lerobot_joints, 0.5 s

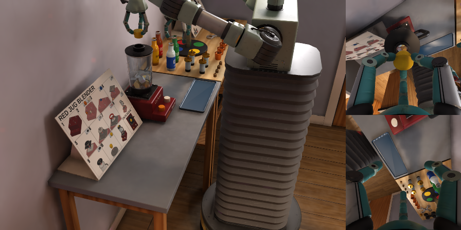R joints 117 36 -109 112 -99 95 -80, 447 -160 328, 0 1 -100, 53 -85 0, 101, tips 0 -58 147, 51 29 146, -51 29 147. L joints 112 2 -100 49 -109 121 -85, 596 17 413, -1 0 -100, 0 -100 0, 39, tips 0 27 146, 23 -14 146, -24 -14 146. Torso joints 466. Base. Camera 57 1599 1084, 19 -81 -56, -97 -23 0
{"right_j1.pos": 117.5, "right_j2.pos": 36.1, "right_j3.pos": -109.3, "right_j4.pos": 112.3, "right_j5.pos": -99.4, "right_j6.pos": 95.2, "right_j7.pos": -79.7, "right_grip.pos": 71, "right_thumb_x.pos": 0.0, "right_thumb_y.pos": -58.3, "right_thumb_z.pos": 146.7, "right_index_x.pos": 50.5, "right_index_y.pos": 29.3, "right_index_z.pos": 146.3, "right_middle_x.pos": -50.6, "right_middle_y.pos": 29.1, "right_middle_z.pos": 146.7, "left_j1.pos": 111.9, "left_j2.pos": 1.9, "left_j3.pos": -99.7, "left_j4.pos": 48.7, "left_j5.pos": -109.4, "left_j6.pos": 121.5, "left_j7.pos": -85.1, "left_grip.pos": 27, "left_thumb_x.pos": 0.0, "left_thumb_y.pos": 27.2, "left_thumb_z.pos": 145.6, "left_index_x.pos": 23.2, "left_index_y.pos": -13.9, "left_index_z.pos": 145.7, "left_middle_x.pos": -24.2, "left_middle_y.pos": -13.9, "left_middle_z.pos": 145.9, "t1.pos": 465.9, "forward.pos": 0.0, "left.pos": 0.0, "turn_left.pos": 0.0}

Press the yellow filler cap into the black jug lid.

{"right_j1.pos": 117.5, "right_j2.pos": 36.1, "right_j3.pos": -109.3, "right_j4.pos": 112.3, "right_j5.pos": -99.4, "right_j6.pos": 95.2, "right_j7.pos": -79.7, "right_grip.pos": 71, "right_thumb_x.pos": 0.0, "right_thumb_y.pos": -58.6, "right_thumb_z.pos": 146.8, "right_index_x.pos": 50.4, "right_index_y.pos": 29.0, "right_index_z.pos": 146.4, "right_middle_x.pos": -51.0, "right_middle_y.pos": 29.6, "right_middle_z.pos": 146.8, "left_j1.pos": 111.2, "left_j2.pos": 2.6, "left_j3.pos": -99.1, "left_j4.pos": 50.5, "left_j5.pos": -109.7, "left_j6.pos": 120.0, "left_j7.pos": -83.2, "left_grip.pos": 17, "left_thumb_x.pos": 0.0, "left_thumb_y.pos": 2.3, "left_thumb_z.pos": 133.8, "left_index_x.pos": -7.5, "left_index_y.pos": 4.0, "left_index_z.pos": 126.5, "left_middle_x.pos": 7.1, "left_middle_y.pos": 5.2, "left_middle_z.pos": 126.4, "t1.pos": 466.0, "forward.pos": 0.1, "left.pos": 0.0, "turn_left.pos": 0.0}
